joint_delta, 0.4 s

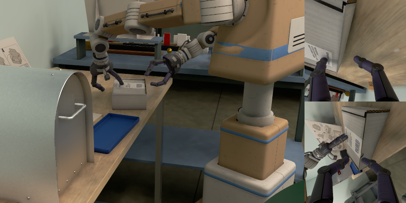R joints 70 25 -109 81 1 6 -96, 481 9 96, 31 84 -45, -38 -33 -87, 30, tips 0 -23 146, 0 24 146. L joints 81 3 -115 22 -43 28 11, 607 160 59, 29 -34 -90, 45 87 -19, 67, tips 0 4 145, 0 -80 144. Torso joints 535. Base. Camera -595 1286 580, 60 -72 -33, -76 -65 2

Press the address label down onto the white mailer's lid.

R511504501502484504512502t500496500i500503500 L507500511516484463492483t500501500i500516506 B500500500
